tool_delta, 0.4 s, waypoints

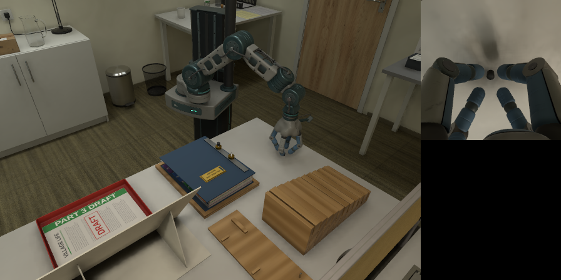R 312 811 1036, 0 100 0, -47 0 -88, 34, tips 0 -26 157, 26 0 157, 0 26 157, -26 0 157. Base. Camera 1597, 0 59 81, 100 1 0

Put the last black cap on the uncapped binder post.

R501499518500500500501t500499500i501500500m500501500r499500500 B500500500
